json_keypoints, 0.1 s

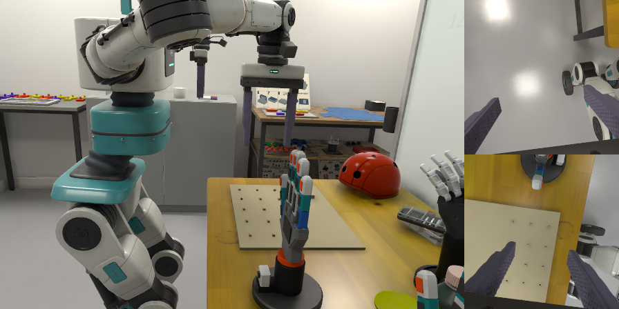R 391 -257 248, 0 -2 -100, -100 -1 0, 80. L 220 380 275, 0 0 -100, 0 -100 0, 128. Base. Camera 265 -973 432, 7 95 -29, 100 -5 5
{"right": {"points": [391.0, -255.2, 368.3, 441.0, -256.9, 248.3, 341.0, -258.0, 248.3]}, "left": {"points": [219.8, 380.4, 394.7, 219.8, 306.3, 274.8, 219.7, 454.3, 274.7]}, "base": [0.0, 0.0, 0.000]}

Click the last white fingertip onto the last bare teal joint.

{"right": {"points": [385.3, -250.1, 368.3, 435.6, -249.7, 248.5, 335.6, -250.7, 248.2]}, "left": {"points": [219.9, 380.5, 394.6, 219.9, 306.5, 274.6, 219.8, 454.5, 274.6]}, "base": [-0.2, 0.0, 0.000]}
